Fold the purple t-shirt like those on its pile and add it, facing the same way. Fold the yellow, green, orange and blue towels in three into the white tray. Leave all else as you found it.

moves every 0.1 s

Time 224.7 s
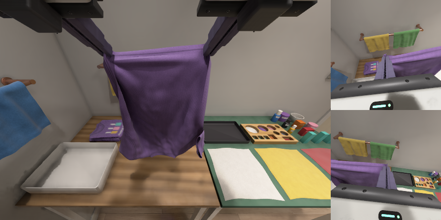C536 R523511327501557582600500499003e596487262 L461511327501556583600500498003e390499270 E500535

hold
hold
hold
hold
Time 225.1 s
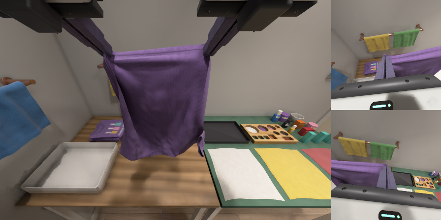C536 R523511327501557582600500499003e596487262 L461511327501556583600500498003e390499270 E500535

hold
hold
hold
hold
hold
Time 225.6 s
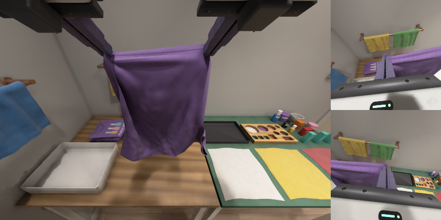C536 R523511327501557582600500499003e596487262 L461511327501556583600500498003e390499270 E500535

R500507490497500500500 L499507491497499501500
R498514481494500500500 L499514482494499501500
R498518478493500499500 L499518479493500500500
R497521480492500499500e499498498 L498520481491500500500e496498493
